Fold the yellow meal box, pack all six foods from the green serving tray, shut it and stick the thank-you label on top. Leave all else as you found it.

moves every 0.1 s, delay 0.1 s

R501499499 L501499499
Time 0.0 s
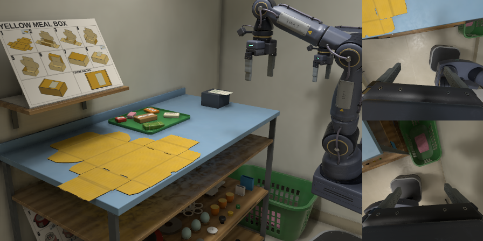C518 R678595707500600500577500564110e730537649 L568564566500600500577500564110e630536531

R501497499 L501497499
R501491499e500491500 L501491499e500491500
R500483500e500482500 L501483500e501482500
R501476500e500478500 L501477499e500478500
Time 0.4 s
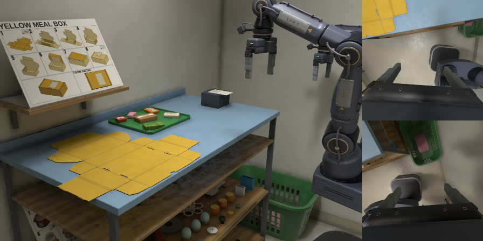C518 R678592707500600500577500564110e730536649 L568561566500600500577500564110e630535531

R501473499e500479500 L501473499e498480501
R501476499e500480500 L501476499e498480501
R500479499e500479500 L500479500e500480500
R501480499e500480500 L501480499e500480500
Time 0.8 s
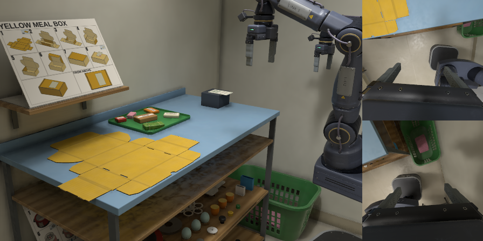C518 R678581707500600500577500564110e730526649 L568551566500600500577500564110e630525532

R501479499e500480500 L501479499e500480500
R501481500e500480500 L501481499e501480499
R501488500e500481500 L501488499e503481498
hold
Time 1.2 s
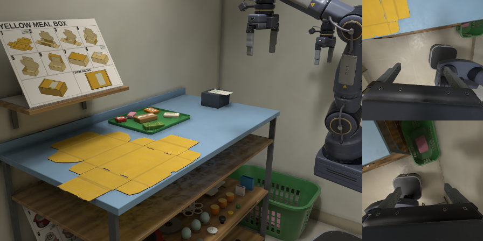C518 R678573707500600500577500564110e730517649 L568542566500600500577500564110e630516531

R501499499
hold
hold
hold
hold
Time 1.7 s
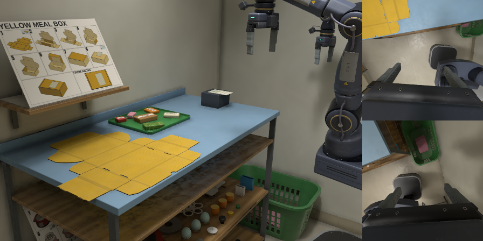C518 R678572707500600500577500564110e730515649 L568542566500600500577500564110e630514531

B500504501
B499510502
B498516503
B498521503
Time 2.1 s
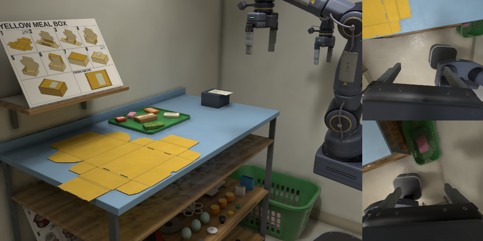C518 R676573706500600500577500564110e728515647 L566542564500600500577500564110e629514529

B497526504
B496532506
B496537507
B496542507
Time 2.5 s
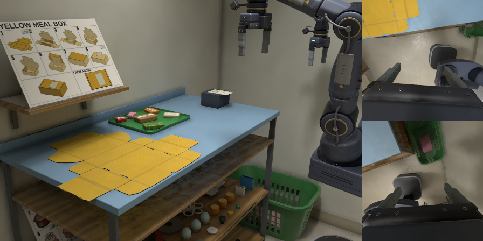C518 R665572696500600500576500566110e720515640 L557542553500600500576500566110e622514520

B495546508
B495552509
B494556510
B494559510
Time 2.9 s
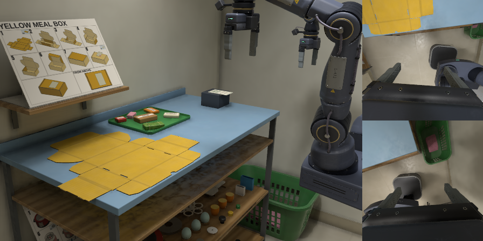C518 R647572680500600500574500567110e704515625 L543542534500600500574500567110e609514504

B493563511
B493564512
B493567512
B492569512
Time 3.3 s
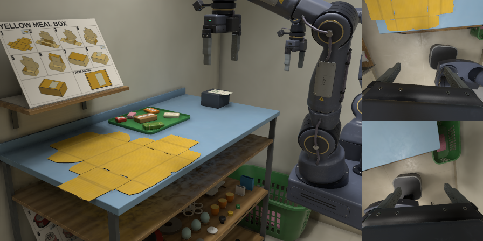C518 R624572658500600500571500570110e683515606 L525542508500600500571500570110e593514481

B492571512
B492571513
B492572513
B492573513
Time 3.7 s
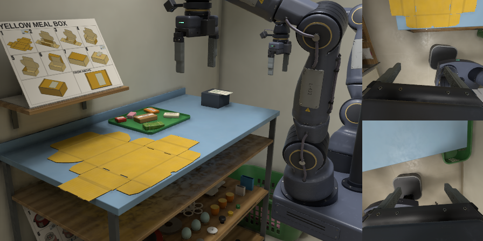C518 R599572632500600500569500573110e660515583 L506542479500600500569500573110e575514455

B492573513
B492571512
B492568512
B493566512
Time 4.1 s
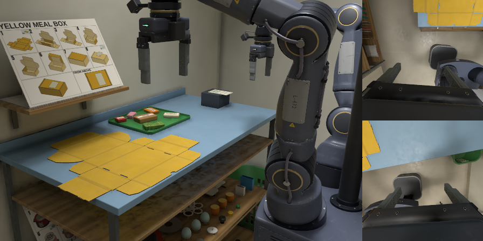C518 R575572605500600500566500575110e638515558 L488542448500600500566500575110e557514427

B493564511
B493563511
B494559511
B494555510
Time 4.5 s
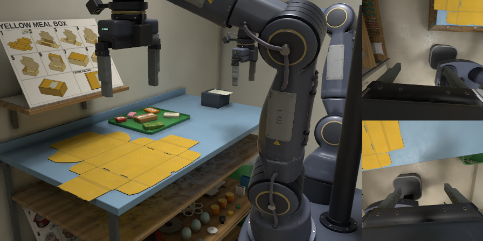C518 R555572580500600500563500578110e619515536 L473542421500600500563500578110e543514401

B495550508
B495547508
B496542508
B496537507
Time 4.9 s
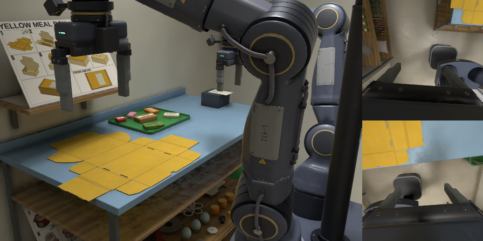C518 R539572561500600500561500579110e604515517 L462542399500600500561500579110e532514381

B497531505
B497526504
B498521504
B498514503
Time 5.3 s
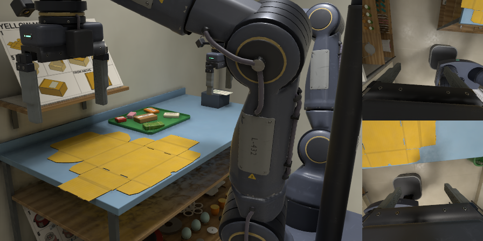C518 R530572549500600500560500580110e595515505 L456542386500600500560500580110e525514367

B499508501
hold
hold
hold
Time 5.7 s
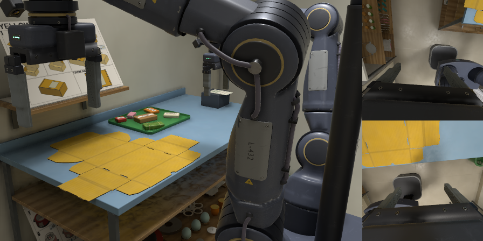C518 R528572546500600500560500580110e593515502 L454542383500600500560500580110e524514364

hold
R498501501500500501460 L500502503500500500460
R485513513502500503460 L494512521501500502460
R472526527504500504460 L487524540502500503460
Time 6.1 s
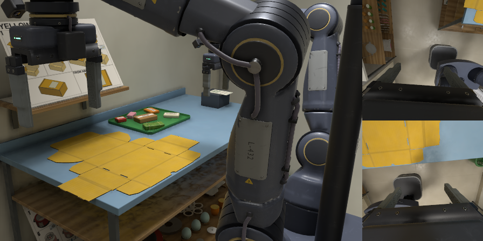C518 R527573547499600500560500580110e592515502 L454543385500600500559500580110e523514364

R465532533504500505460 L484529548503500503500
R464532533504500506460 L484529550503500503460
R466530532505500507460 L486528548503500504460
R464531532505500507460 L485529549503500504460
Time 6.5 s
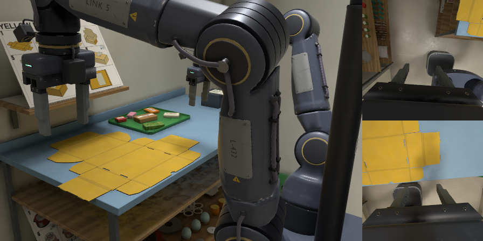C518 R512587562492599506560500580066e580518509 L447556406495600503559500580060e517514366

R465531532505500506460 L485528548503500504460
R464532533505500506460 L484530550503500504462
R464531533505500507470 L485530550503500504500
R464530532505500507500 L485529549504500504500
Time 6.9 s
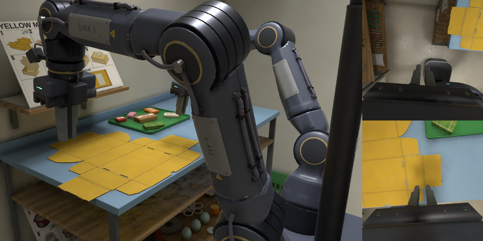C518 R496601576483598513560500580008e566527518 L440570428490599507559500581002e506515371

R465530532505500507500 L485528548504500504500
R464531533505500507500 L484529549503500504500
R465530532505500506500 L484528548503500504500
R466528530505500506500 L484528549503500504500
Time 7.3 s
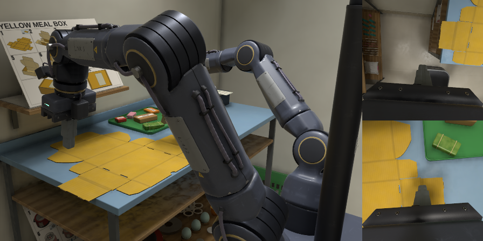C518 R480615591474595519560500580000e554540527 L433583450485598511559500580000e493518381

R479517518 L484528548503500504500
R494505506 L484529548503500504500
L484529548503500504500
L484528548503500504500
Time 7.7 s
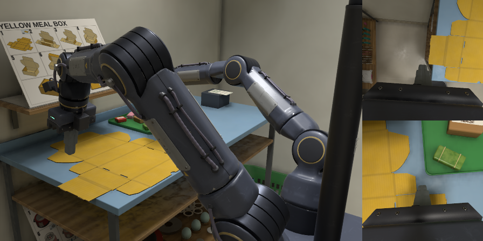C518 R473621597470593522560500580000e547552531 L426596472480597514559500580000e481525396

L484528548503500504500
L483529549503500504500
L483529549503500504500
L483528548503500504500
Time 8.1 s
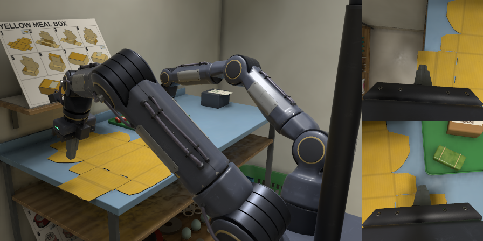C518 R473621597470593522560500580000e547552531 L419609494476595518559500580000e473535414

L483528548503500504500
L484527545503500504500
L491515526502500503500
L496504508
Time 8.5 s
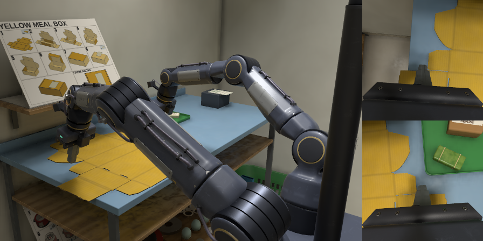C518 R473622597470593522560500580000e547551531 L413621514472593521559500580000e470552433

hold
L500499498
hold
L500499499
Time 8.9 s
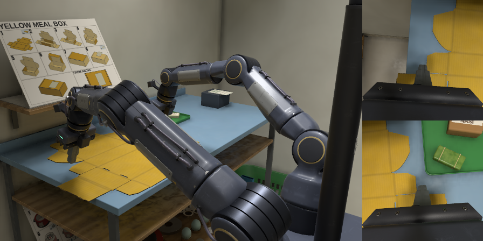C518 R473621597470593522560500580000e547551531 L412622515471593522559500580000e470554435

hold
R501498498
hold
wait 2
R499512499500499501500 L499512498
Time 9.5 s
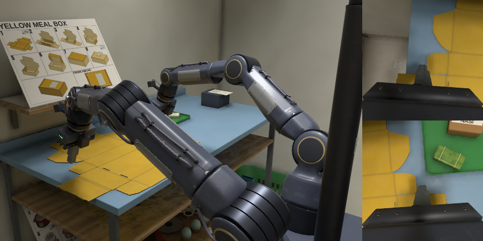C518 R473621597470593522560500580000e547551531 L412621515471593522559500580000e470554435

R498524498 L499524497500499501500
R498526497 L500526498e494511500
R500520495 L503519498
R503510492501500501500 L507511497
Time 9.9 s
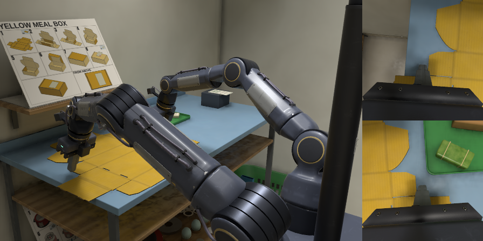C518 R472630597469593522559500581000e546554532 L412630514470593521559501581000e468556435

R506503488500500500500 L513503497500500499500
R515501483498499496500 L522500490499500497500
R525501479496499493500 L529501482497500495500
R530501477496499495500 L532501478497499496500
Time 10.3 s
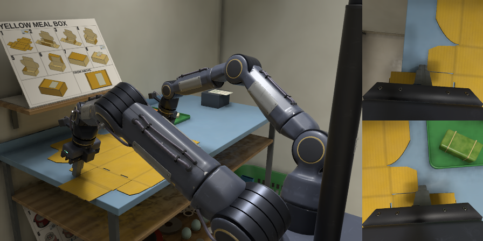C518 R475632593471593522559500581000e548550531 L417633512471594521559500581000e469553433

R529501477 L533501477
R529501477 L533501477
R529501477499499500500 L533501477
R530501477 L534501477500499499500
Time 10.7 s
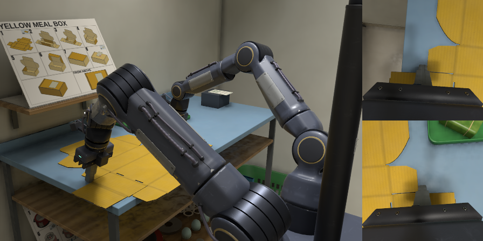C518 R487632583474595519558500582000e556540527 L429633503474595519558500582000e472542426

R528501478499499499500 L532501479
R521501483 L524501484
R513501489 L515501490
R506501494 L508501495
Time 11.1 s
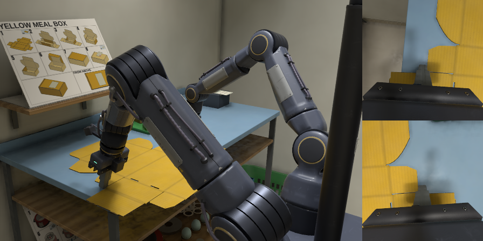C518 R498632575473595519557500582000e564532524 L441633494473595519557500582000e478534421

R503501497499500499500
R501501498
hold
R501499498499500499540 L502498500
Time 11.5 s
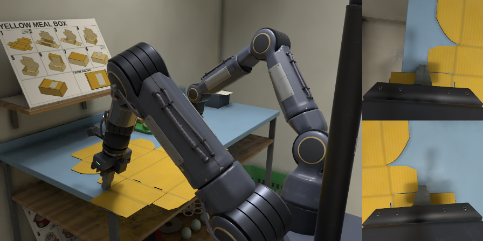C518 R500632574474595518557500582000e565531523 L443633493474595518557500582000e479533420

R499488500499500499540 L501486499
R497477500500500500540 L503474498
R495479484498500498540 L523477491502499503500
R494490465496500494540 L547489484503500505500e527475486
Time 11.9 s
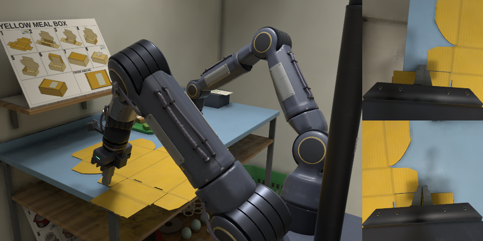C518 R499628574474595518557500582010e566530522 L444627492474595518557500582000e480531417

R494497454496500493540 L559495480504500506500e533474486
R494500453496500493540 L559497480504500506500e535478489
R494501452495500493540 L560497480504500506500e536481491
R494502453495500493540 L559497480504499506500e534484492
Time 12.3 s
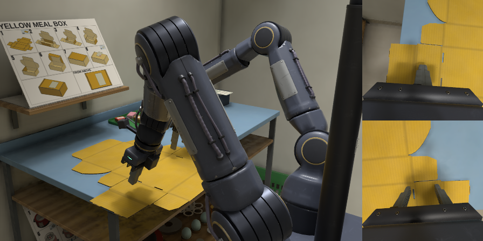C518 R496626556484598511557500582068e563526515 L467624485466591524557500582000e494520411

R493502453495500493528 L560498481504500506500
R494503456496500494500 L559499482504500506500
R498509469497500496500 L557504488504499505500
R502516483 L555511494503499504500
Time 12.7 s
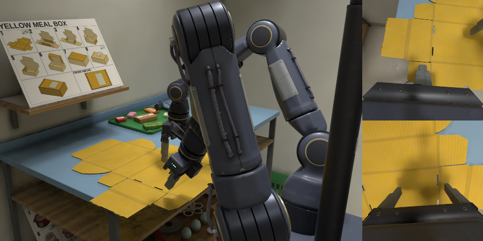C518 R493627536494600505557500582110e558525509 L493623476457585530557500582000e509513408

R502518494 L549518502502500503500
R501515498 L543520505502500502500
R501509500 L527514504
hold
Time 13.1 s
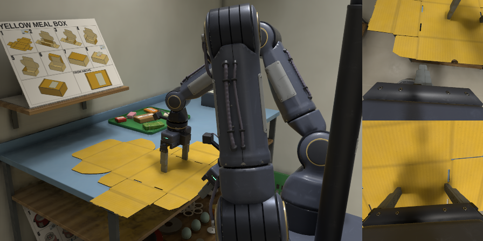C518 R494632532495600503557500582110e555526509 L515630476452582533557500582000e523515421

hold
hold
hold
hold
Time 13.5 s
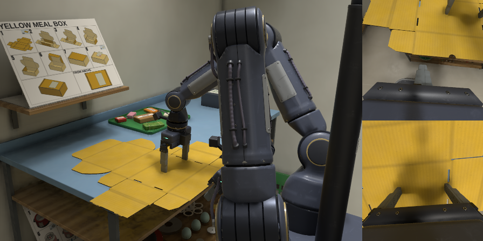C518 R494632532495600503557500582110e555526509 L517631476453582533557500582000e525516423

L493514510
L485529520
L481534524
L483528522
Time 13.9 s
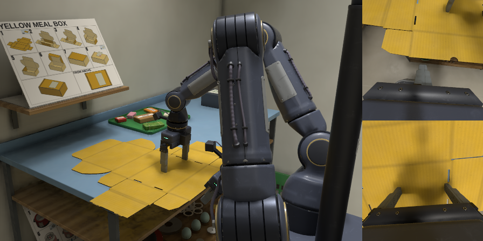C518 R494632532495600503557500582110e555526509 L514637481453582533557500582000e525519431

L488505515
L494479508
L496467504
L494465505
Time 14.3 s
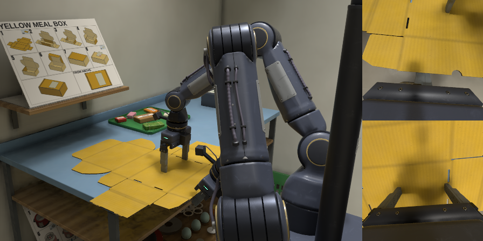C518 R494632532495600503557500582110e555526509 L509640487453582533557500582000e523522436

L492466506
L489468508
L483473511
L478479515
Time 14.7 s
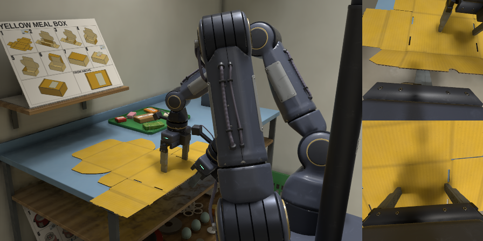C518 R494632532495600503557500582110e555526509 L506626490453582533557500582000e518517425

L474489518
L471497519
L471507518
L476512514
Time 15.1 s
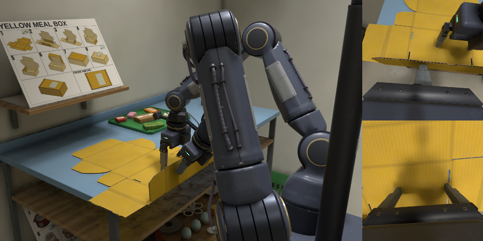C518 R493632532495600503557500582109e555526509 L496621497453582533557500582000e512518424

L494502496500500501500
L511490476
R502508499500499500500 L514492461
L509500456500500499500
